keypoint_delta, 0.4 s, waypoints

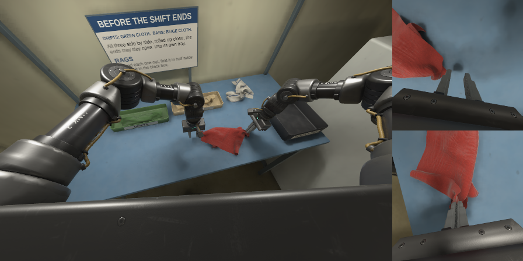R 298 624 400, -30 95 -7, -24 0 97, 2. L -14 634 376, -1 100 0, -99 -1 -16, 30. Base. Head -3 57. Camera 671, 0 84 54, 100 0 0

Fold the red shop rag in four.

R500500500499501504501501496 L507498501500500500500499500 B500500500
